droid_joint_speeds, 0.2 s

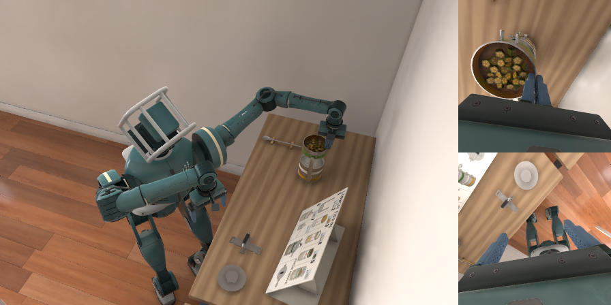R joints 135 10 -95 85 -46 97 -103, 351 24 328, 0 0 -100, 0 -100 0, 110. L joints 19 112 -21 68 110 -97 102, 284 677 211, 0 -1 -100, 76 66 -1, 4. Torso joints 353. Base. Camera 1081 -361 1527, -57 37 -74, 55 83 -1

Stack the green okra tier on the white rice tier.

[0.00, 0.00, 0.00, 0.00, 0.00, 0.00, 0.00, 0.00, 0.40, -0.14, -0.62, 0.26, -0.08, 0.35, 0.08, 1.00, 0.000, 0.000, 0.000, 0.00]
